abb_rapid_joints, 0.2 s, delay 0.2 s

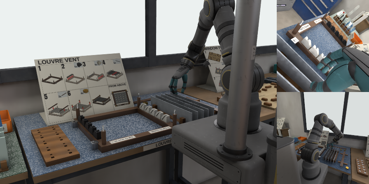R joints 3 24 -22 106 43 75 -135, 413 -40 116, 0 0 -100, -1 100 0, 29, tips 13 20 105, 20 60 106, 5 62 105. Torso joints 522. Base. Camera -467 687 421, 83 -49 -26, -51 -86 -1
MoveAbsJ [3.0,23.8,-21.6,106.3,43.3,75.1,-135.1], vmax, fine, tool0;
g_MoveTo 28.7;
Set_thumb [12.6,19.7,104.7];
Set_index [20.2,60.5,105.5];
Set_middle [5.3,61.7,105.3];
Set_torso [522.0];
Set_base [0.0,0.0,0.0];

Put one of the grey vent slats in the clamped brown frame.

MoveAbsJ [-0.1,27.1,-17.8,106.9,47.3,68.8,-133.4], vmax, fine, tool0;
g_MoveTo 16.8;
Set_thumb [12.7,24.6,104.5];
Set_index [19.7,53.5,105.1];
Set_middle [5.3,54.9,105.3];
Set_base [0.0,-0.1,0.0];
